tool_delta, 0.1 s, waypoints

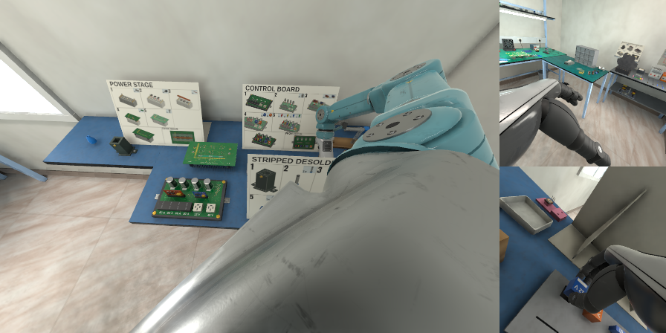R 307 609 409, 0 100 0, -5 0 -100, 22, tips 16 28 124, 22 65 125, 4 65 125. L -478 264 0, -60 64 47, 62 0 79, 96, tips 15 12 123, 21 -106 124, 4 -106 125. Base. Head -44 56. Camera 1449, 0 83 56, 100 0 0

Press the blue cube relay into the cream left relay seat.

R500500480499500500486t501520494i499488497m500491497 L499501500 B500500500 E502499
